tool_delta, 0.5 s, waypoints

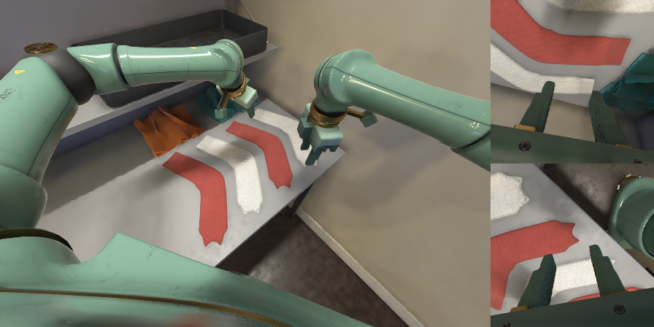R 167 370 297, 0 100 1, 7 1 -100, 41. L 0 374 482, 23 90 38, -78 -7 62, 41. Base. Head 17 54. Camera 562, 0 81 58, 100 0 0

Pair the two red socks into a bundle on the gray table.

R465457636499499499500 L509587650500497481500 B500500500
